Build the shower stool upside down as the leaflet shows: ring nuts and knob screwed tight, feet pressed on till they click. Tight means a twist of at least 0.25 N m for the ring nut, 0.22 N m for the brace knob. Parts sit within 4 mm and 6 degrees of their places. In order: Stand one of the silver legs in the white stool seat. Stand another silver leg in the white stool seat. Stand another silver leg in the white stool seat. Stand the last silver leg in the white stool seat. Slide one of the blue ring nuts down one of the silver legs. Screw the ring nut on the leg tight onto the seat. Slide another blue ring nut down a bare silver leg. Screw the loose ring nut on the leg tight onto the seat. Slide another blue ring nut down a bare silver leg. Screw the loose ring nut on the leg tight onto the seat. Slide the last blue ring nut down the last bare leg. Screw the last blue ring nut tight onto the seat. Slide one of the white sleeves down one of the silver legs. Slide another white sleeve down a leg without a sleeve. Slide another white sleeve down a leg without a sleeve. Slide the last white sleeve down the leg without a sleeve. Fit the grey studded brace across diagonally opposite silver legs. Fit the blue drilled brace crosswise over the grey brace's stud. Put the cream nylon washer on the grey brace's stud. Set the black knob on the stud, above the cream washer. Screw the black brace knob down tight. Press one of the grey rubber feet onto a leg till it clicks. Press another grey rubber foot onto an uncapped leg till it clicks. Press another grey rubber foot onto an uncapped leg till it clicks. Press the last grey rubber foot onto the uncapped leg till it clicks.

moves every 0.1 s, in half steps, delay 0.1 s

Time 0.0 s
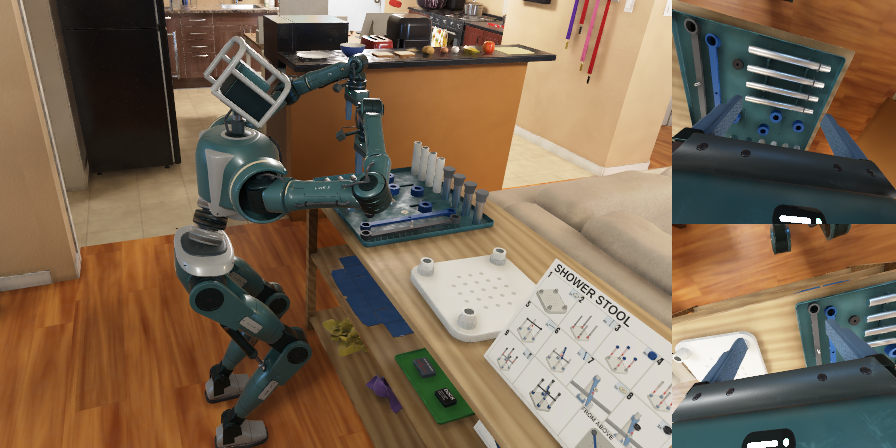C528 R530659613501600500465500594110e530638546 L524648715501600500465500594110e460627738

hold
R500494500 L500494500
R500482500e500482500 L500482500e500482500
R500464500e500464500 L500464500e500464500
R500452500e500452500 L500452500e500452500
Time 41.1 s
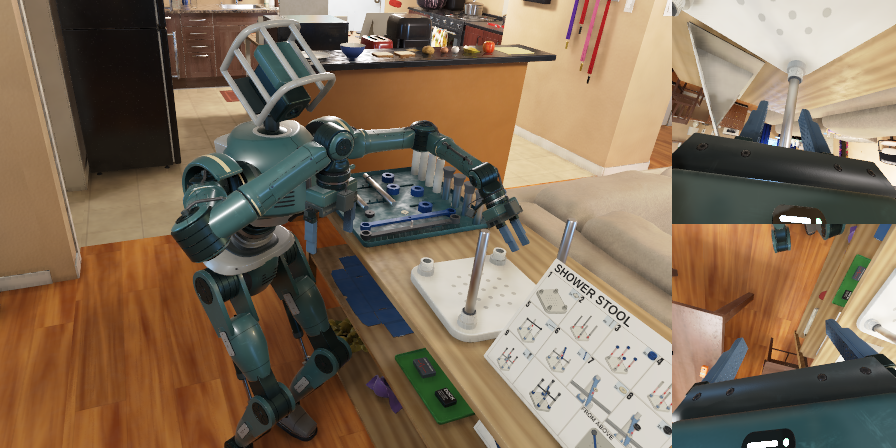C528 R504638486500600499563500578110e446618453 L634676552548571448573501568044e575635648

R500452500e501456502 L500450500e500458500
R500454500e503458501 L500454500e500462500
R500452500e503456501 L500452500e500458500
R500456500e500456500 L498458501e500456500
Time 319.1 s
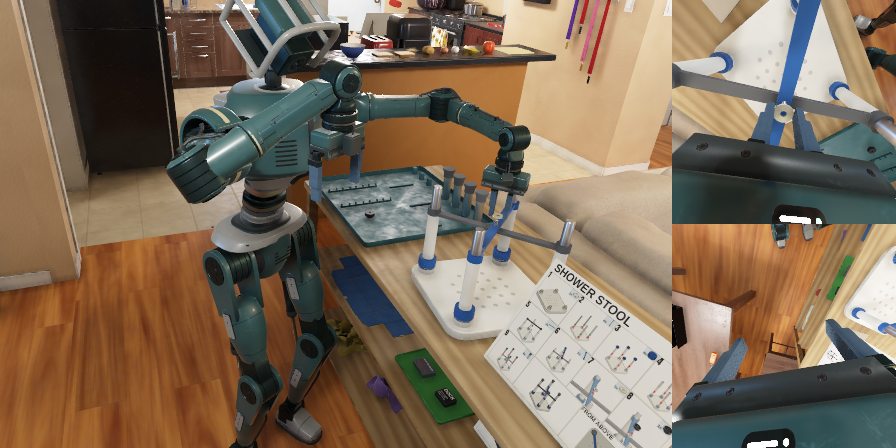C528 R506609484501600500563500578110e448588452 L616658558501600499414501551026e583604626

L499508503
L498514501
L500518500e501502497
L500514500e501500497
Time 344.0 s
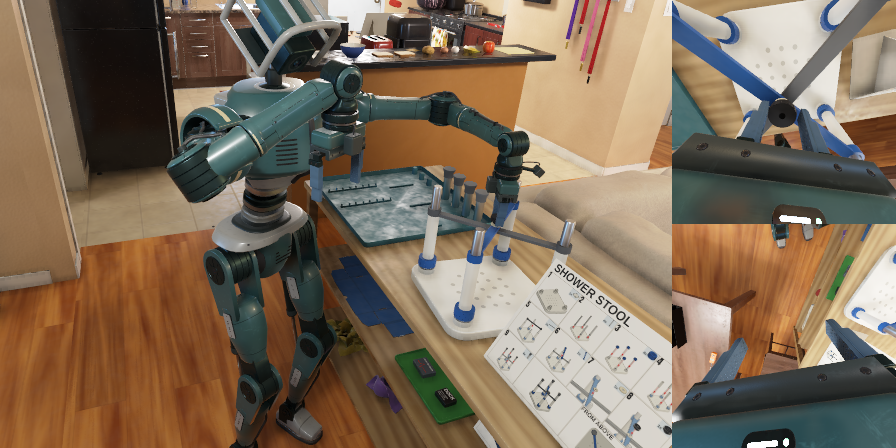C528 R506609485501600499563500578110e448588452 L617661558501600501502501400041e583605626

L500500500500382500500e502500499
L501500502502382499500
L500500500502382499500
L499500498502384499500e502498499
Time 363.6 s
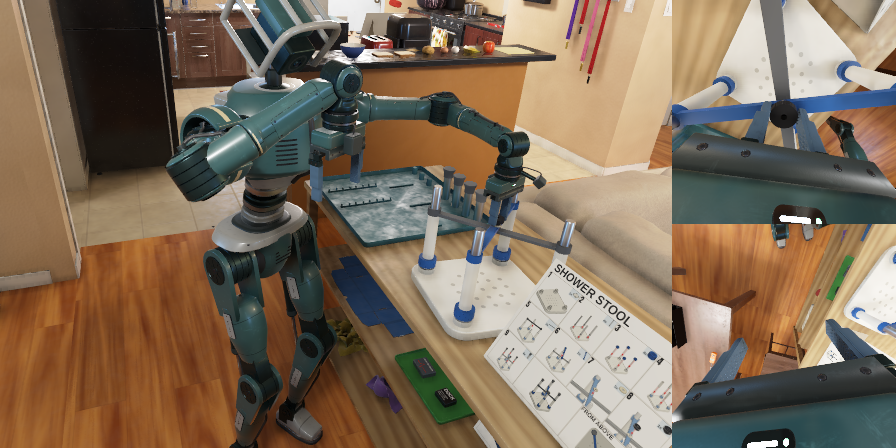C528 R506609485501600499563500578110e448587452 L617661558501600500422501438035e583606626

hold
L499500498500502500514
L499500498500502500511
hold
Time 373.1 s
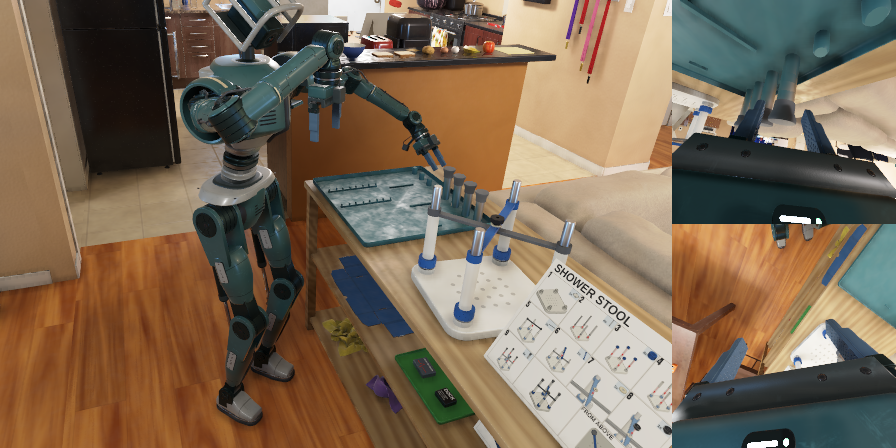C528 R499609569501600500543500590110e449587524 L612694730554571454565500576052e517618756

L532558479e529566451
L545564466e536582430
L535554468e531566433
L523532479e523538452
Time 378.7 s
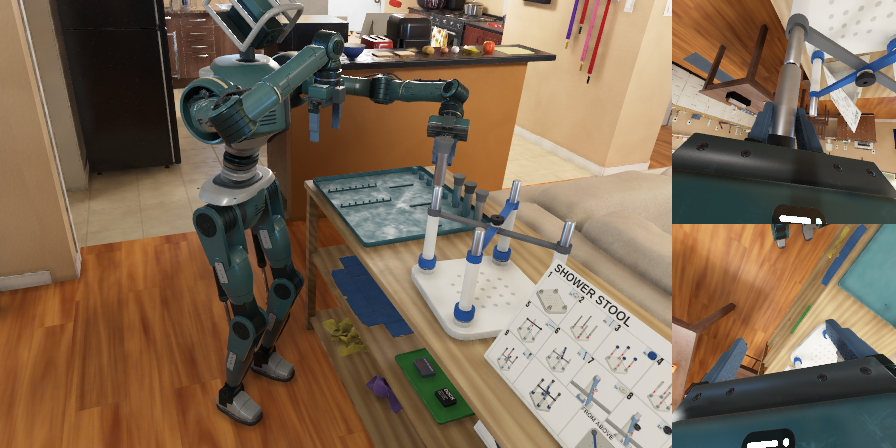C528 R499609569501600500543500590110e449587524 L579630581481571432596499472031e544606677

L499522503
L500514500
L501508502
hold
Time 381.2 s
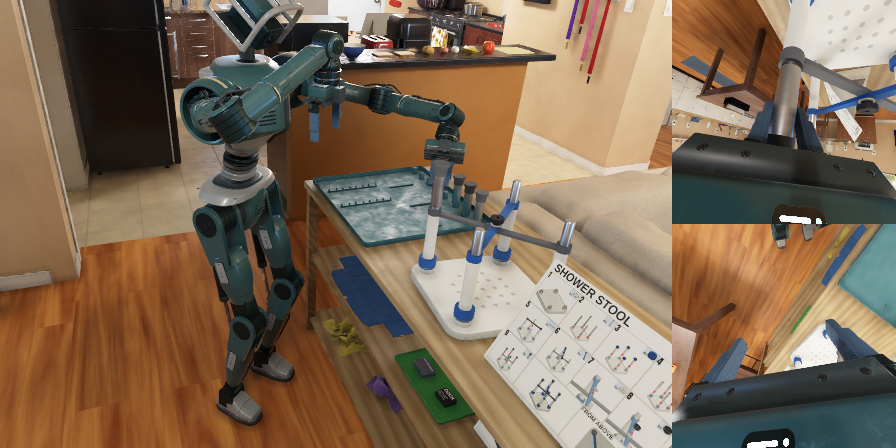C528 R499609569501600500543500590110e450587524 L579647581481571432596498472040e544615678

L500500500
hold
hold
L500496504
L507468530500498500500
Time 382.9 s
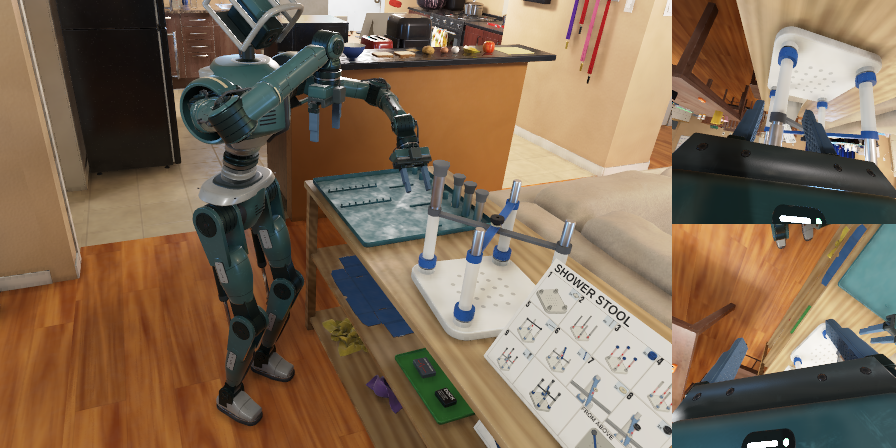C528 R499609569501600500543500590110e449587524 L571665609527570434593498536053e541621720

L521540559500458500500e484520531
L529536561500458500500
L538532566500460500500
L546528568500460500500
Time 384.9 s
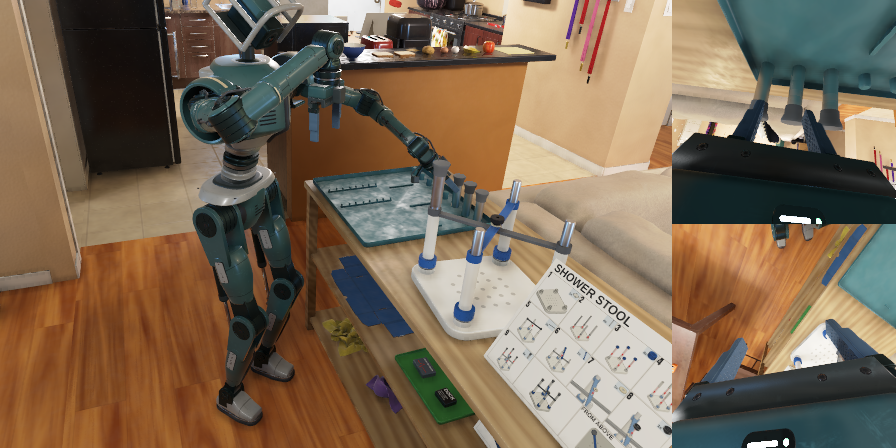C528 R499609569501600500543500590110e449587524 L617692681569571515480499598053e534632729

L511504517500490500500
hold
hold
hold
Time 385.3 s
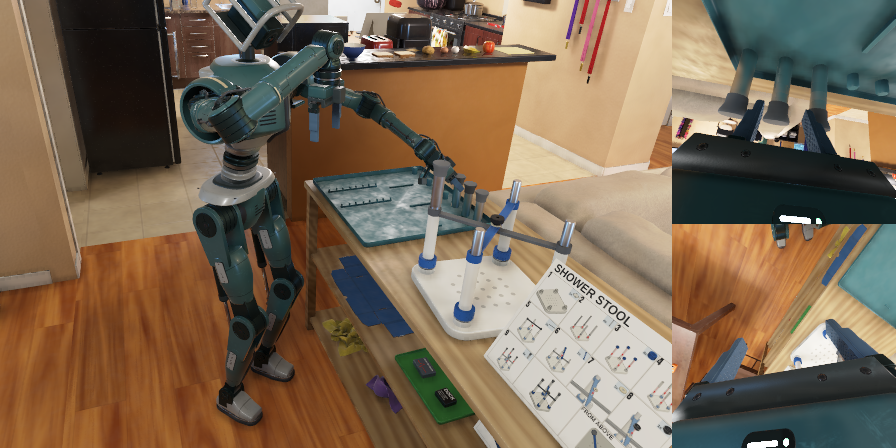C528 R499609569501600500543500590110e449587524 L621693687567571522469500595053e534633727

hold
hold
L501500497
hold
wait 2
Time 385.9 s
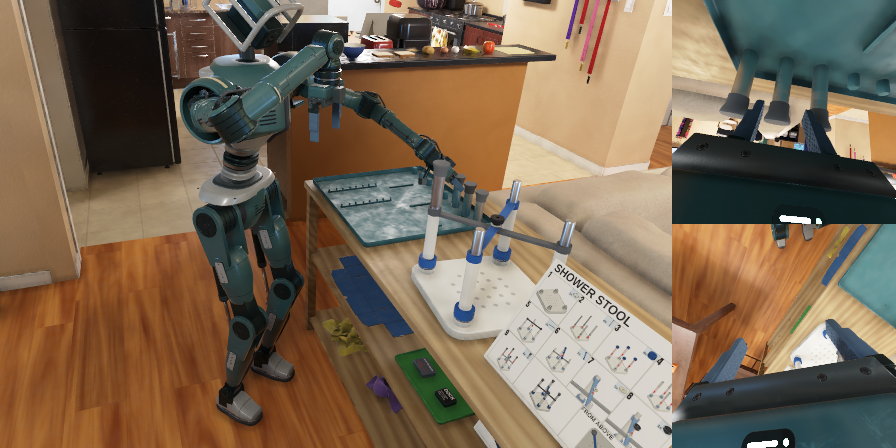C528 R499609569501600500543500590110e449587524 L621693686567571522469500595053e534633727

L523526506
L547554509
L557568511500502500500
L555562510
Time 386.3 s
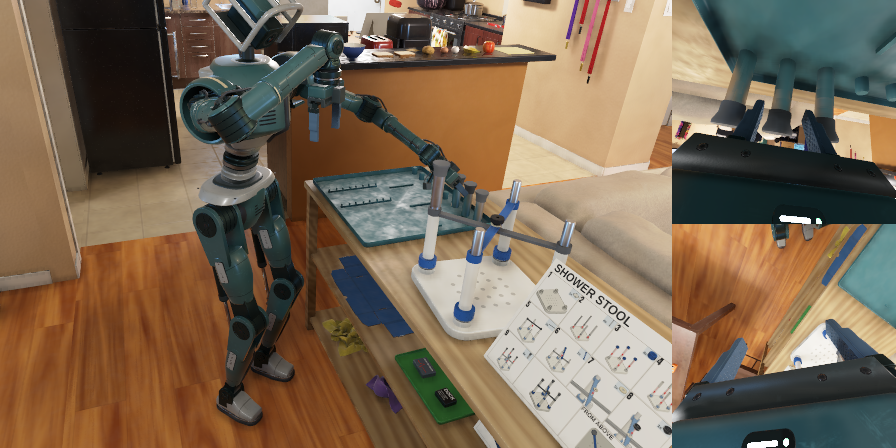C528 R499609569501600500543500590110e449587524 L627700688567571522469500595053e535636723

L539544509
L523526506499500498500
L511512503
hold
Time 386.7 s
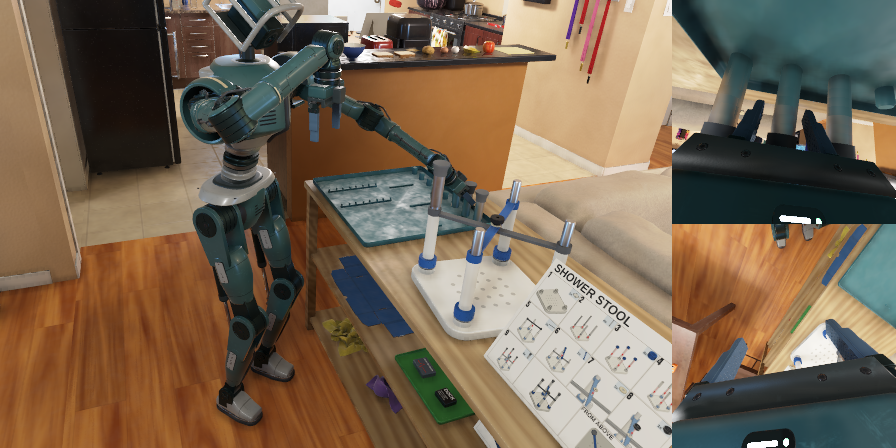C528 R499609569501600500543500590110e449587524 L634709690567571522469500595053e537640711

hold
L500500500500500500460
L500500500500500500460
L500500500500500500460
L500500500500500500460
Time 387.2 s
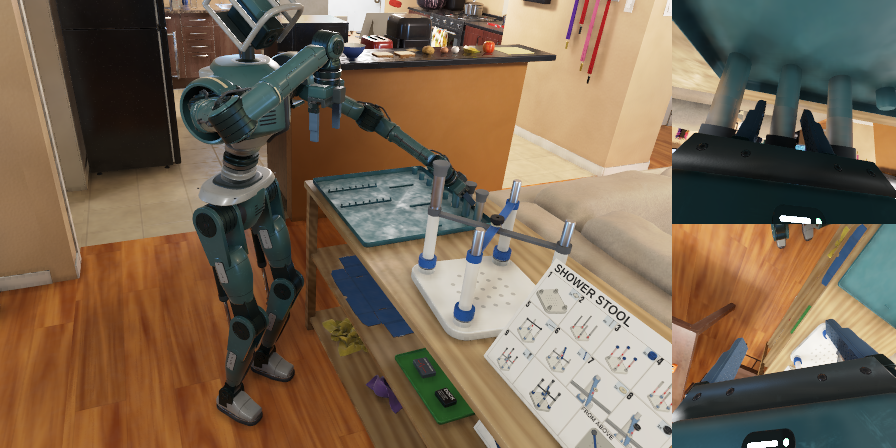C528 R499609569501600500543500590110e449587524 L634709690568571522469500595045e537640711

L500500500500500500464
hold
L500492500
L500454500e507472528
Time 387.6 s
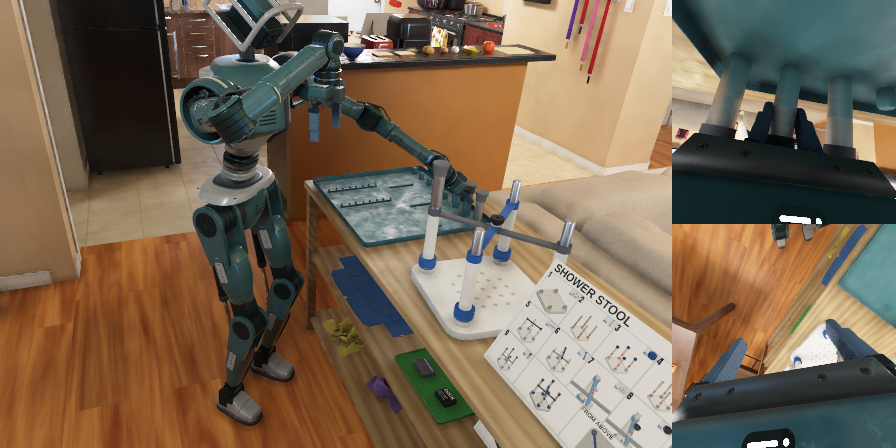C528 R499609569501600500543500590110e449587524 L634709690568570522469500595031e537640711

L499410498500502500500
L495384494500510500500
L490386485500520500500
L484402477501530502500
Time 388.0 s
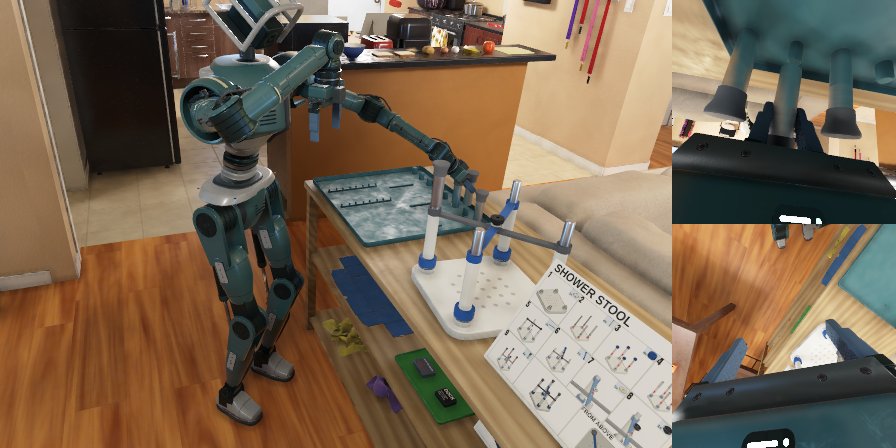C528 R499609569501600500543500590110e449587524 L634691689569570518474500597031e537631723

L480418470499536503500
L479428468498540501500
L476428467500542500500e486462548
L476430467500542500500e489462539
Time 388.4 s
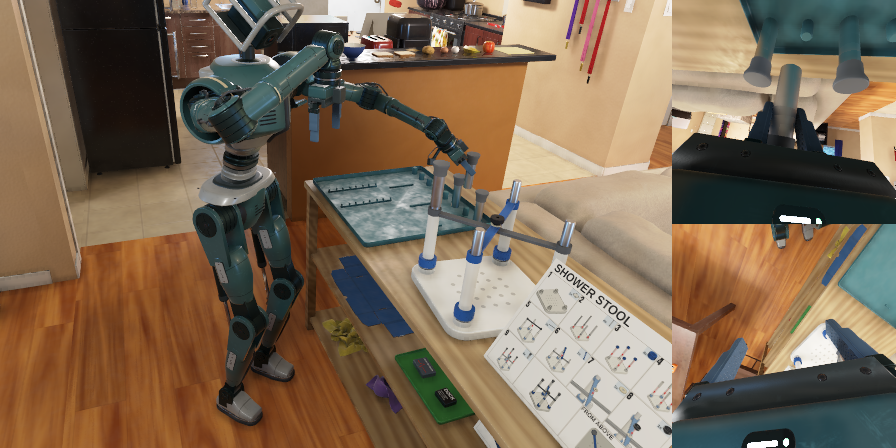C528 R499609569501600500543500590110e449587524 L629674683571571500500500600031e535623733

L476430465498542501500e487464536
L474432466498542501500
L475432468500540500500
L475430468500542500500
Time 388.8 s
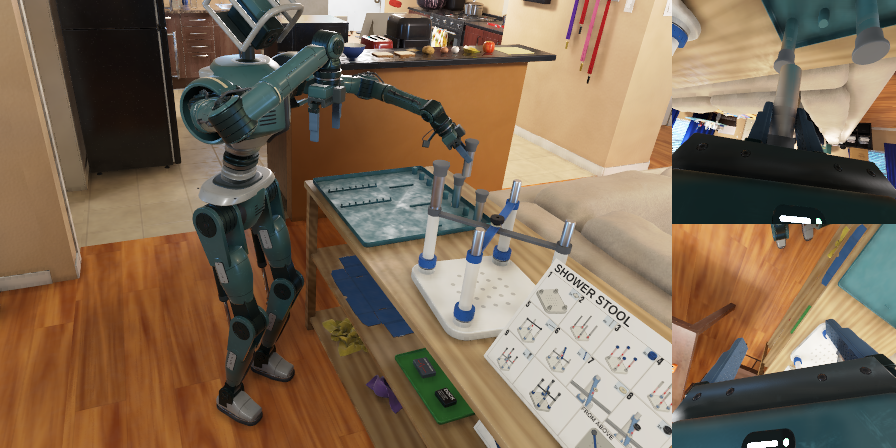C528 R499609569501600500543500590110e449587524 L625661677569570482526500597031e533618739

L474430466498542501500
L474430466498542501500
L472428467500542500500
L473432469501540502500
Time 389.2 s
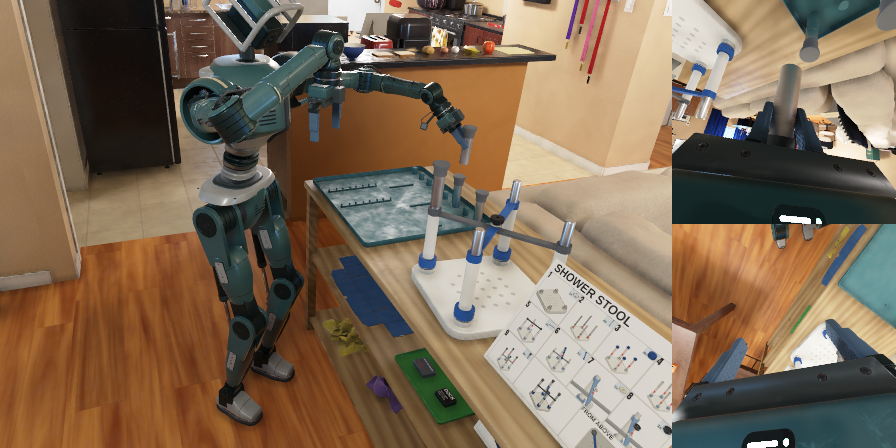C528 R499609569501600500543500590110e449587524 L619647670560570462553500585031e531614742

L472432467500540500500
L469432466500542500500
L468432469500542500500
L470430468500542500500
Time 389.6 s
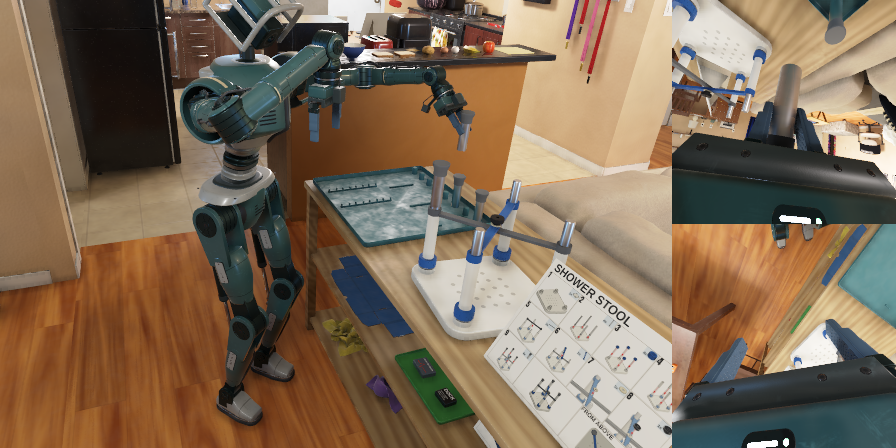C528 R499609569501600500543500590110e449587524 L613633663547571447575500566031e532610741

L469434466500540500500e519478475
L467434467500540500500
L466436468500540500500
L465436466498542501500
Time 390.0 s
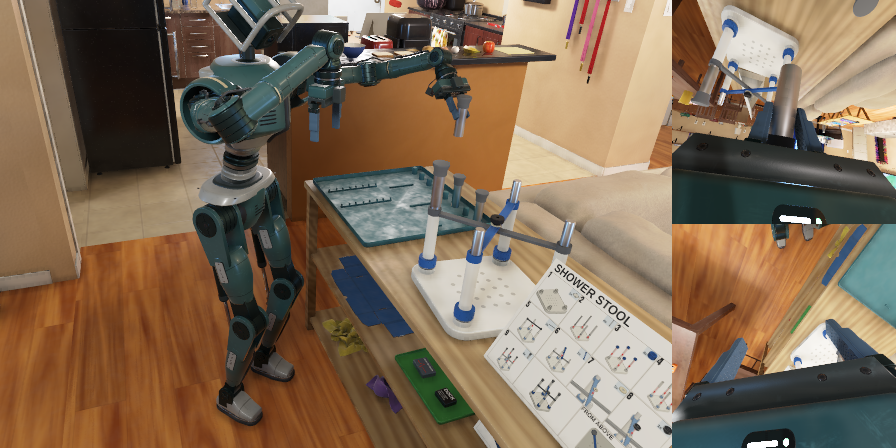C528 R499609569501600500543500590110e449587524 L606618657530571436591499541031e535606736

L467438470498538501500
L479460481500524500500
L492484493
hold
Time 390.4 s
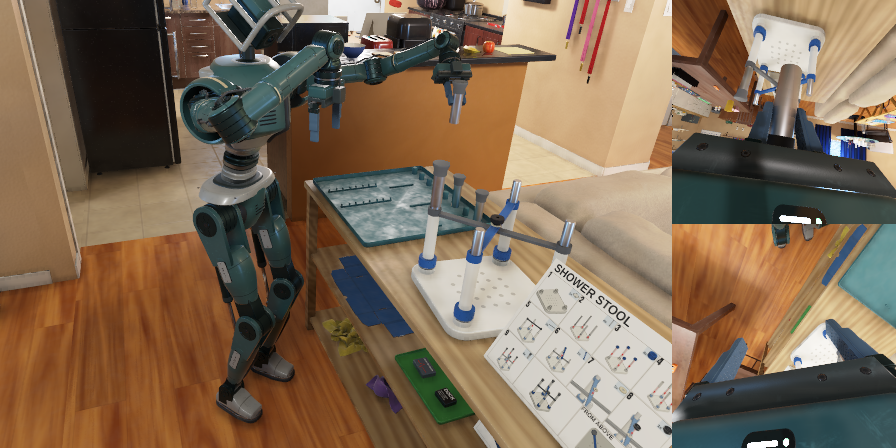C528 R499609569501600500543500590110e449587524 L600607651512570430599500517031e539603729

hold
hold
B501499499
B507495490
B516487475
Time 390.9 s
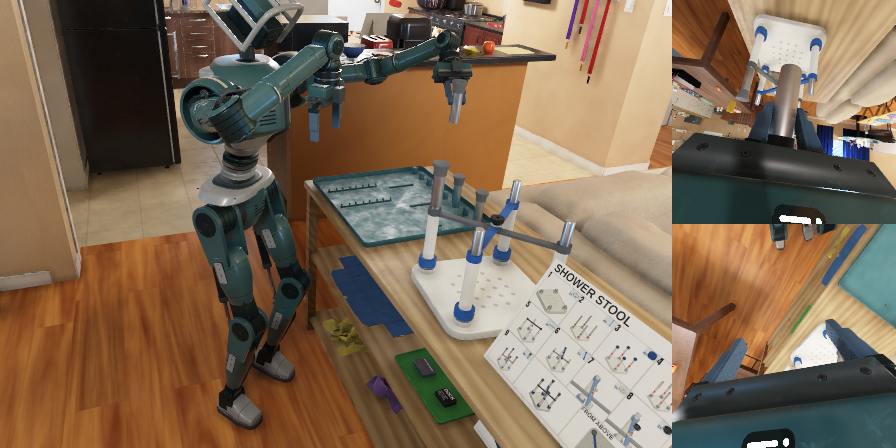C528 R498609569501600500543500590110e449587523 L600607650512570430599500517031e540603727

B527478458
B534471446
B537469441
B535471445
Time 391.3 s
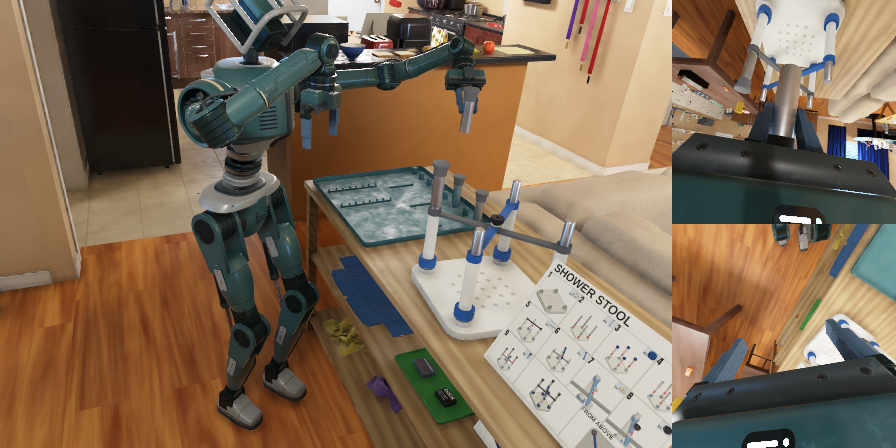C528 R495609551501600499553500585110e441587511 L604607622505570429600500506031e552603706

B530476454
B520484469
B509492485
B509495486
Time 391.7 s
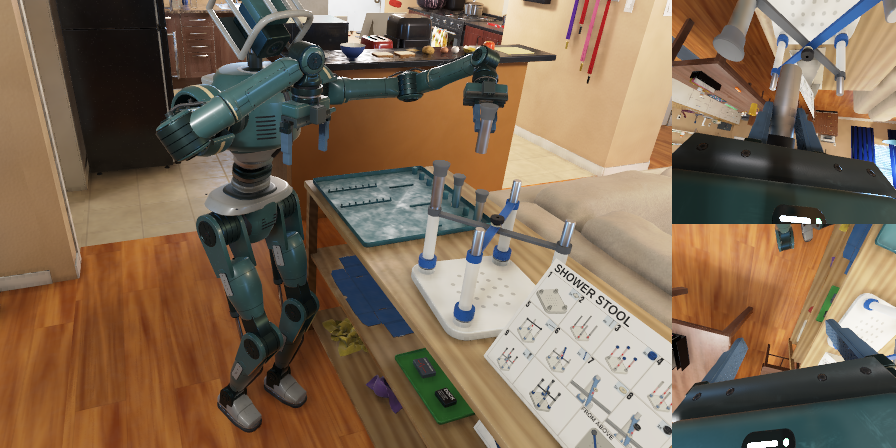C528 R487609527501600500564500577110e428587496 L605607581495571430600500492031e566603672

B520491473
B534484454
B544478441
B546477438
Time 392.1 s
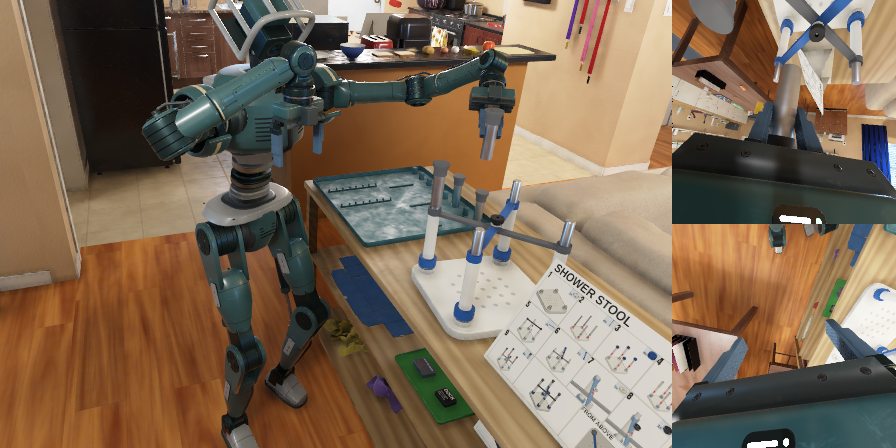C528 R484608519501600499569501572110e423587490 L605606566490570429599499486031e572603658

B542479444
B531485458
B517492476
hold
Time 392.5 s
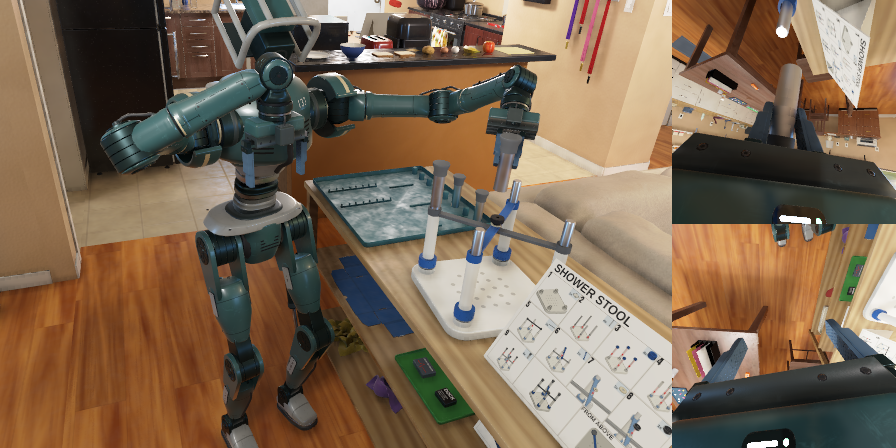C528 R474609495500600500580500560110e409587477 L601607521479571433595500470031e583603618

hold
hold
hold
hold
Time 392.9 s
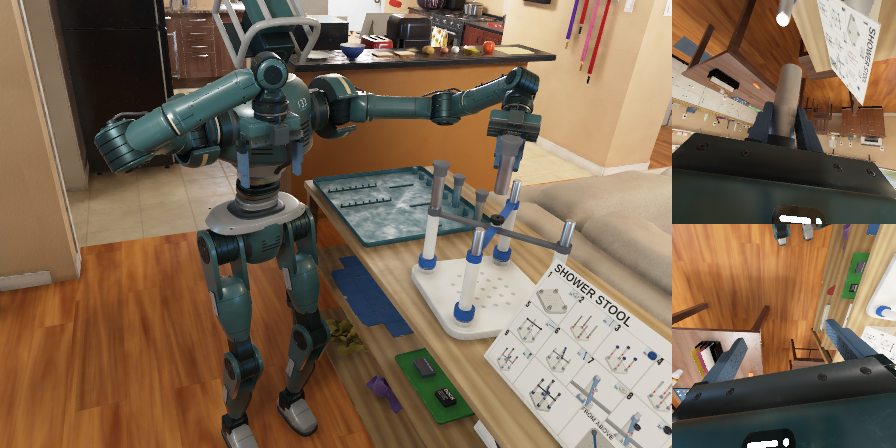C528 R473609494500600499580500559110e408587477 L601607519478570432595499469031e584603616

hold
hold
L499538498
L497578495
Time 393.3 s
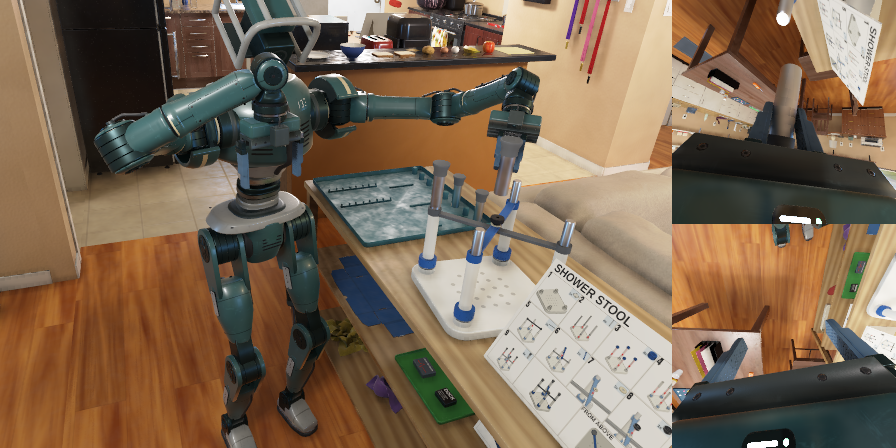C528 R473609494500600499581500559110e408587477 L600607519478570433595500469031e584603616

L499598494501502502500
L500588496
L499556498
hold
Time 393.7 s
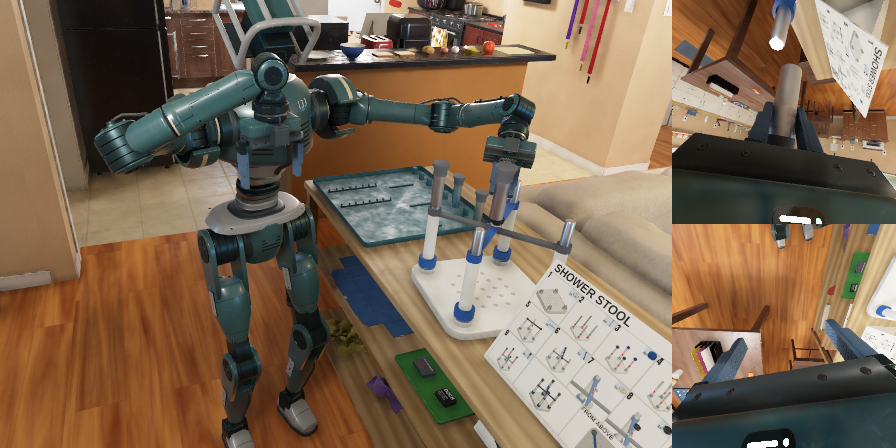C528 R473609494500600499581500559110e408587477 L600624517477571433595500468031e584610619

hold
hold
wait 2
L498500501
hold
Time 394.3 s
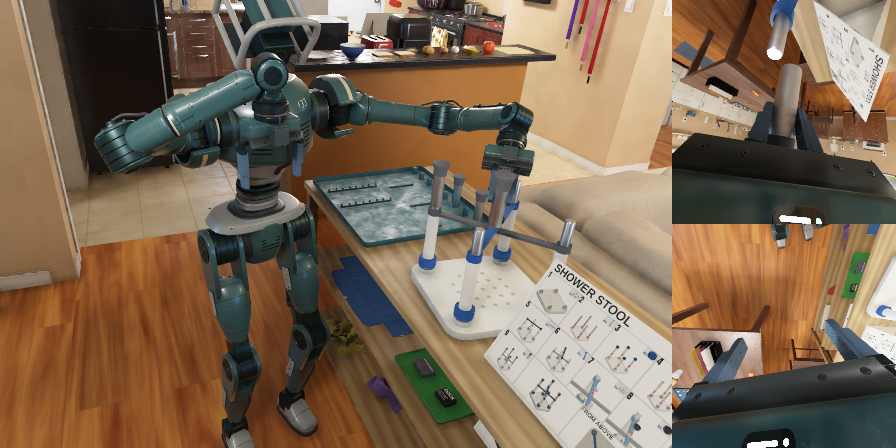C528 R473609494500600499581500559110e408587477 L600627517477571433595500468031e584611619

hold
hold
L475510513
L453520522
L460520518
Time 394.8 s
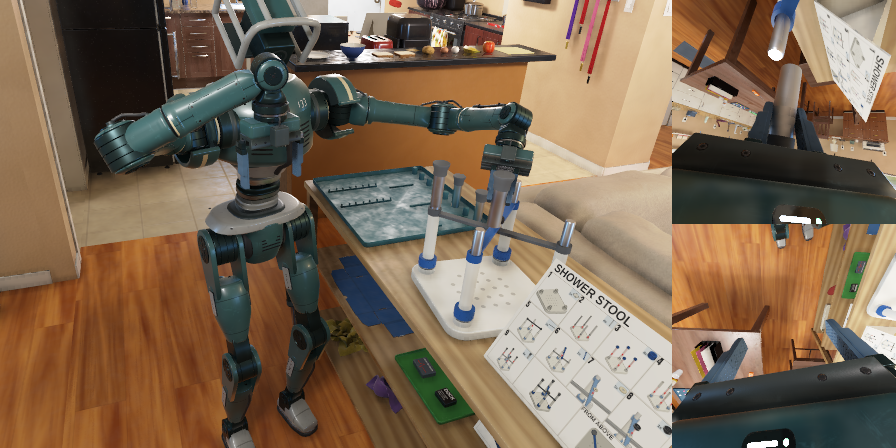C528 R473609494500600499581500559110e408587477 L599628518477571433595500468031e584612621

L484516508
L498520501e499502507
L502524499e499500507
L503514501
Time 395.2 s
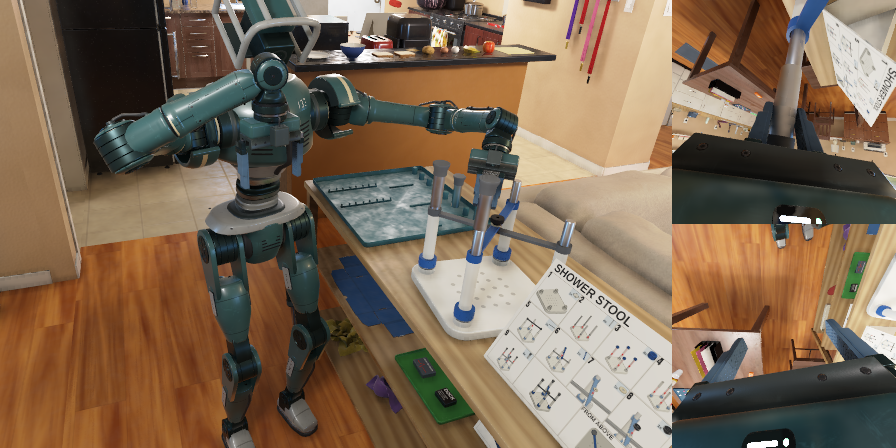C528 R473609494500600499581500559110e408587477 L593632520477571433595500468031e583613626

L501506502
hold
hold
L501542502
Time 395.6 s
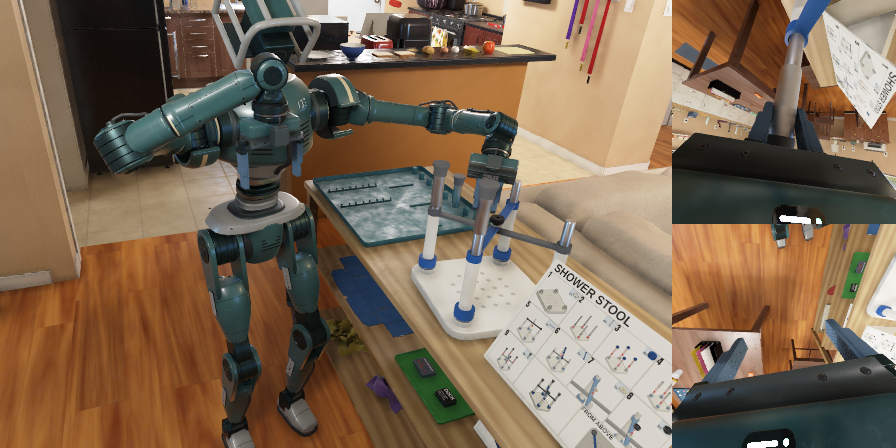C528 R473609494500600499581500559110e408587477 L594634520477570433595500468031e583613627

L499580503
L499580503
L499548503
L498522501
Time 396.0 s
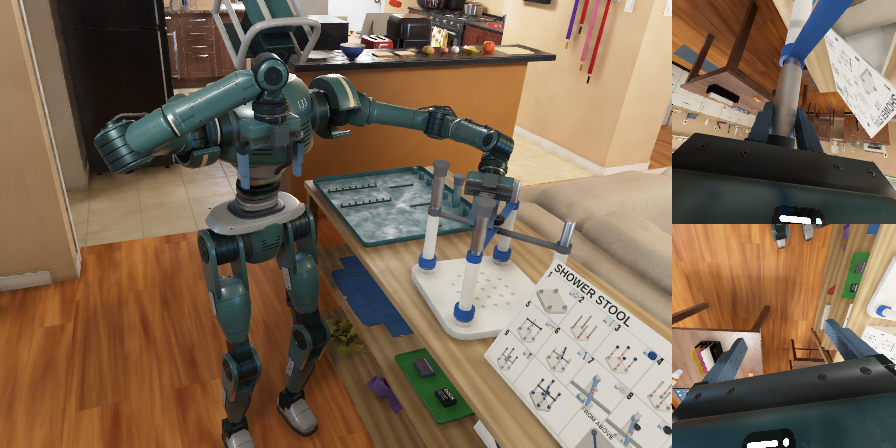C528 R473609494500600499581500559110e408587477 L594646520477570432595500468031e582617628

L499514503
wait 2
L501512502503500501500
L500512500500500500500
L500504500
L500496500
L500494500
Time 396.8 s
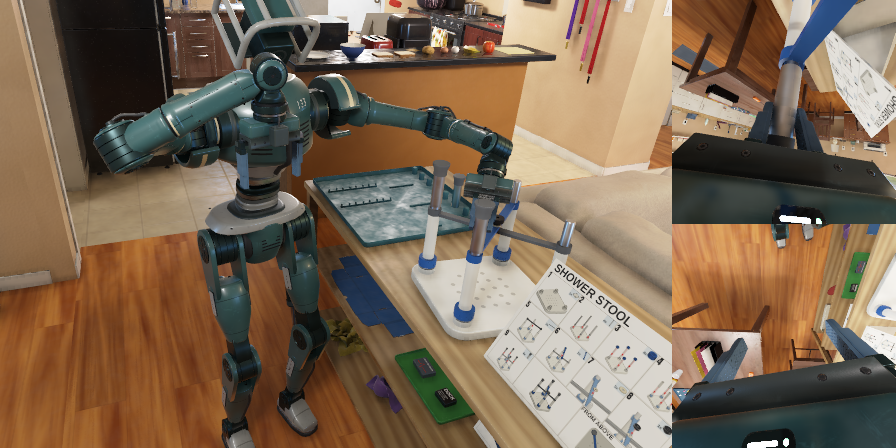C528 R472609494500600499581500559110e408587477 L594647520478570432595499468031e582618628

hold
hold
L500496500
L500498500500500500523
hold
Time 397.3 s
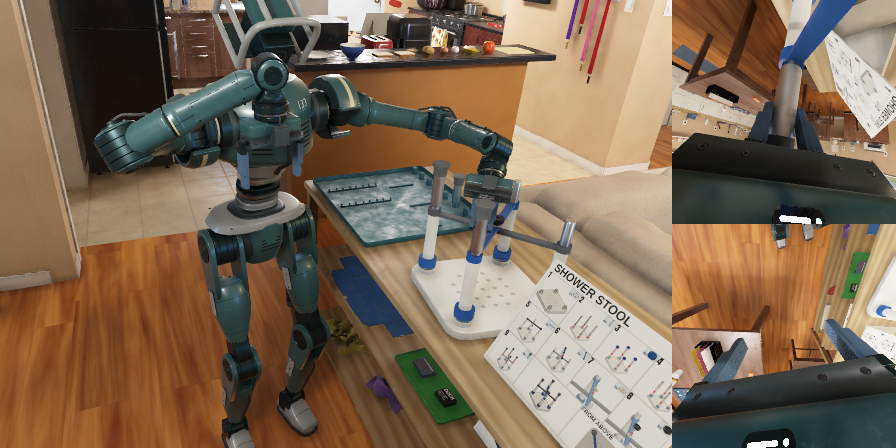C528 R473609494500600499581500559110e408587477 L594647520478570432595499468031e582618629

L499502503
hold
hold
hold
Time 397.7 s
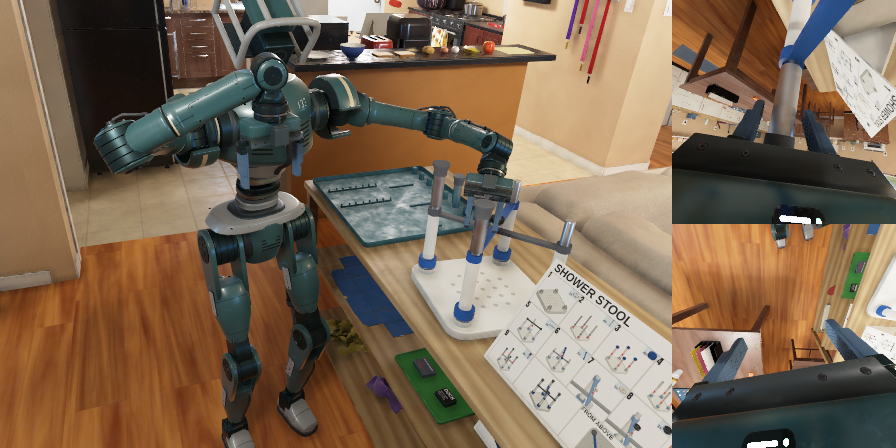C528 R473609494500600499581500559110e408587477 L594646520478570432595499468054e582618629

L502496504
L509468527
L517436552
L518412554
L513402538
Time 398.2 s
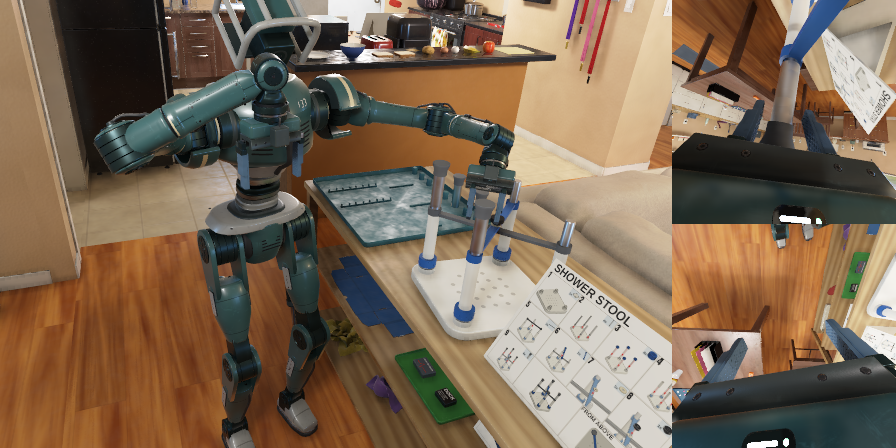C528 R473609494500600499581500559110e408587477 L595640525478570432595499468054e582616633

L506396517e504462495
L502394504
L500390500
L500396500
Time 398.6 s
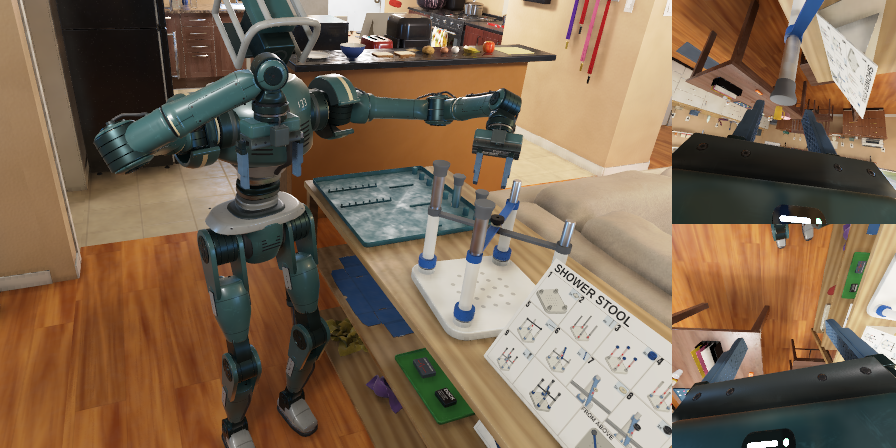C528 R473609494500600499581500559110e408587477 L597619531478570432595499468054e583608633

L502434499
hold
hold
L500502500
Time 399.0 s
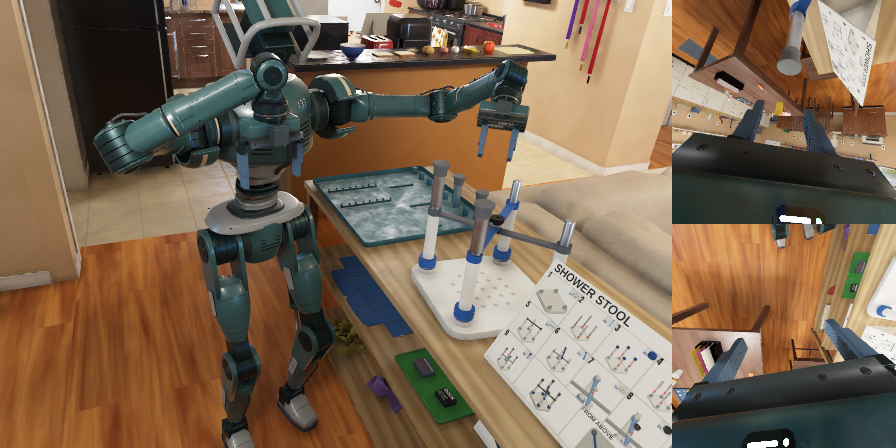C528 R473609494500600499581500559110e408587477 L597605531478570432595499468054e583604628

hold
hold
L500500500 B496502504
B486506515
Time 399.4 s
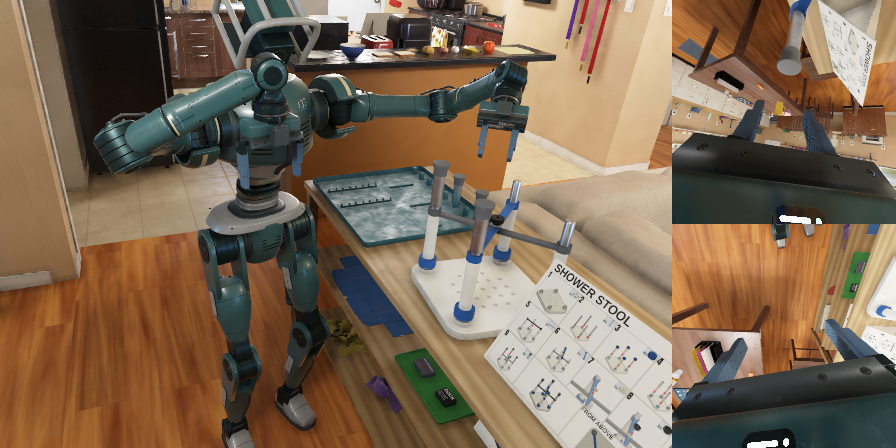C528 R473609494500600499580500559110e408587477 L597605531478570432595499468054e583604628

B471511530
B457515544
B448518554
B446519557
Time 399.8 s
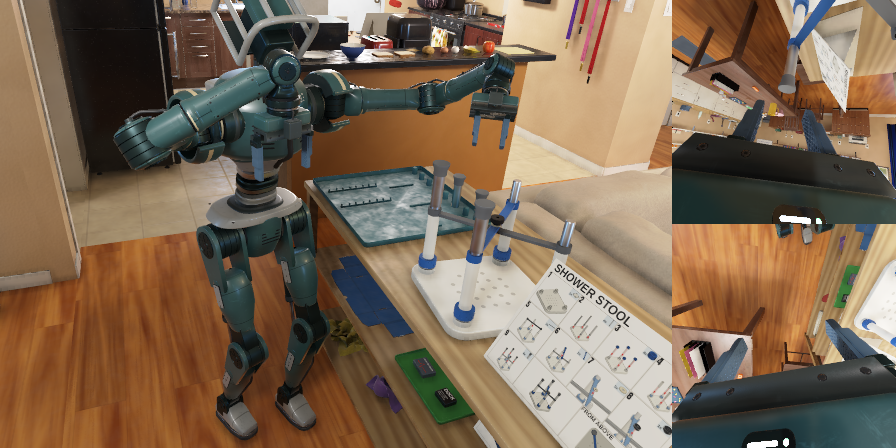C528 R479609513500600500573500568110e417587489 L599605564486570430598499479054e574604659

B448519555
B455516547
B467512535
B483506519
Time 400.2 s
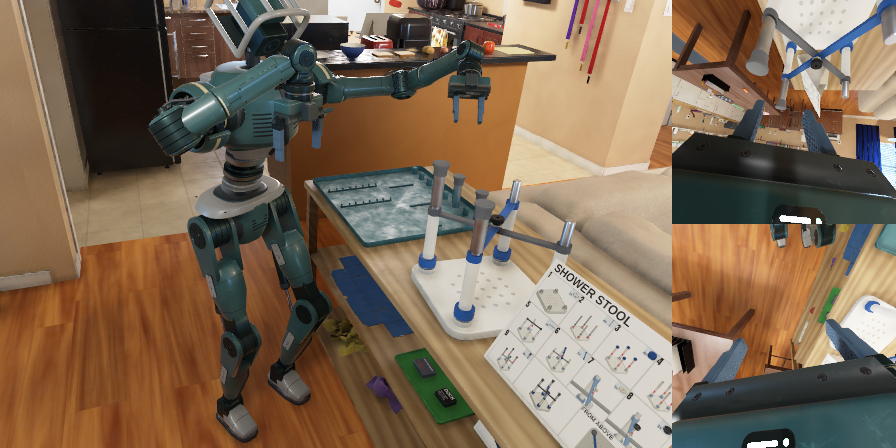C528 R484609536500600499564500577110e425587501 L596605602495569428600499492054e561604689

B493504509
B490508513
B480516526
B468523540
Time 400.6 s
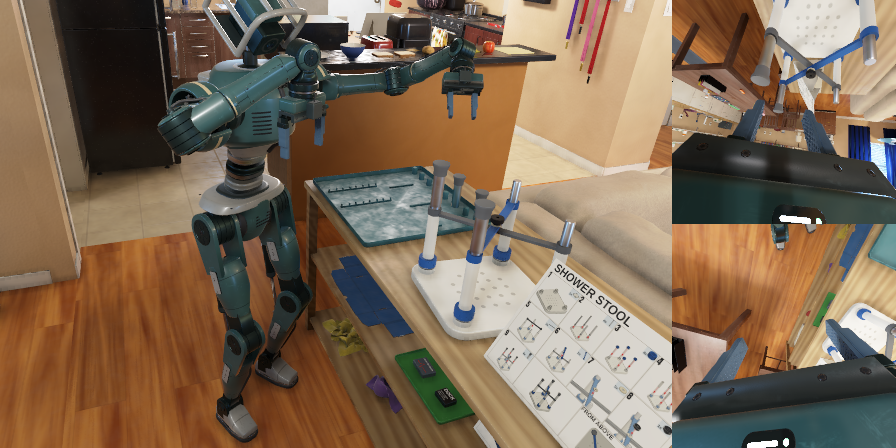C528 R486610541500600500560500580110e428587507 L595605611498570429600499496054e555604700

B459528549
B455531553
B457530552
B461527547
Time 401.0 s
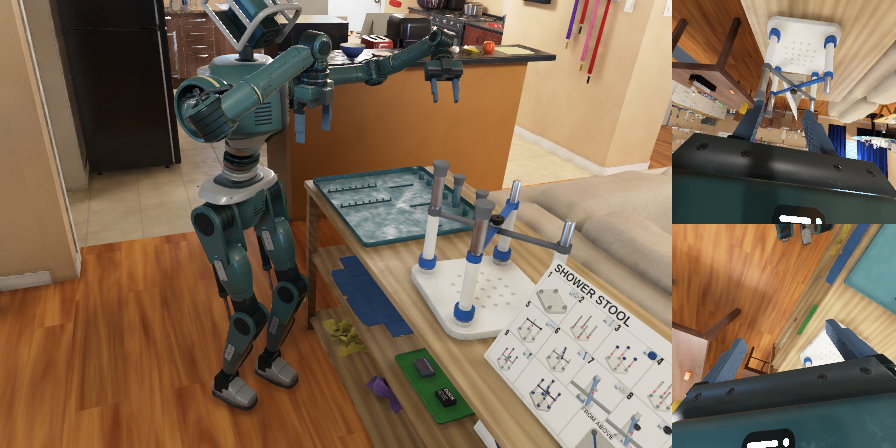C528 R492609569501600500549500587110e438587524 L589605654508570429599499510054e539604733

B469522538
B479515526
B491507512
hold
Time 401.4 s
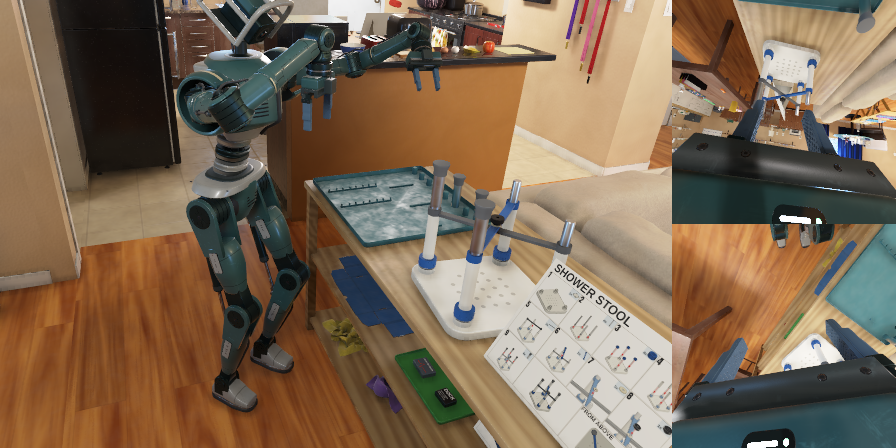C528 R493609589501600499540500592110e446587540 L582605684515569429598499520054e522604759

hold
hold
hold
hold
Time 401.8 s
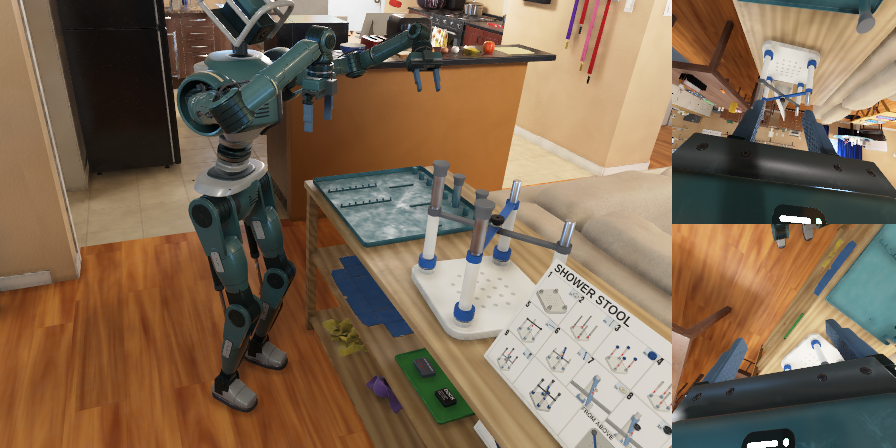C528 R493609588501600500540500592110e446587541 L582605682515570430598499520054e522604760

hold
hold
L516542514500484500500
L534584527500468500500
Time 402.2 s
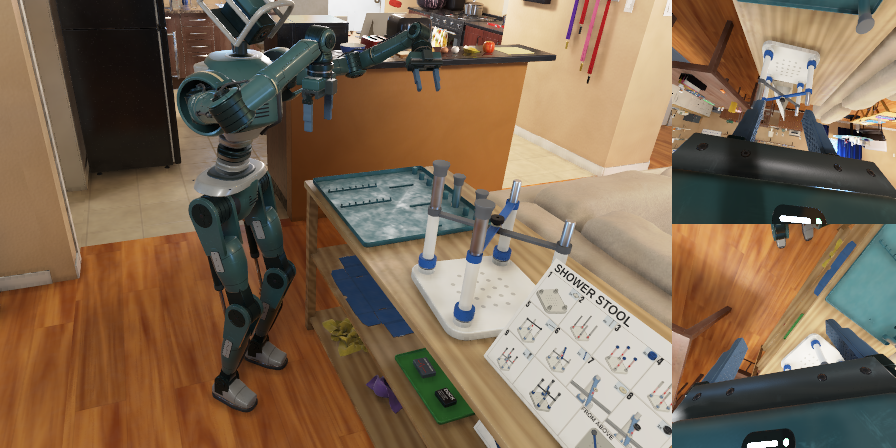C528 R493609588501600500540500592110e446587541 L583605682515569430598499521054e522604760

L543608536500460500500
L542606534500460500500
L540606534501460502500
L541606535501460502500
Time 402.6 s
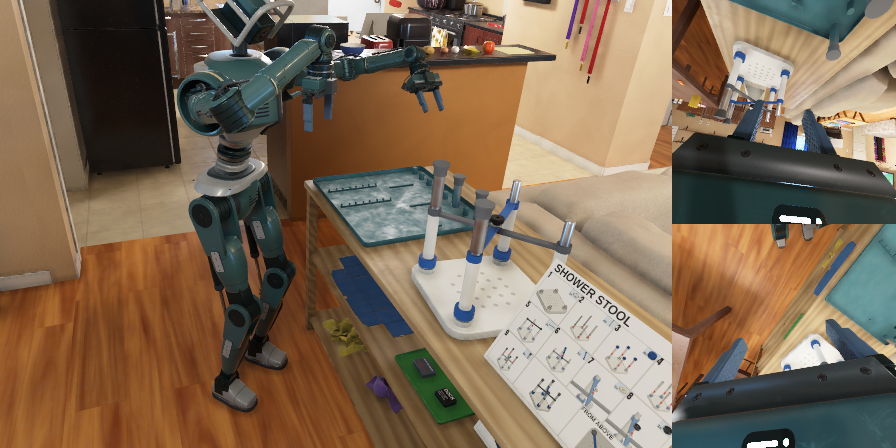C528 R493609588501600500540500592110e446587541 L591627689534570437588500547054e516610767

L541606537502460499500
L541604535502460499500e492512506
L538604535500460500500
L536604535500460500500
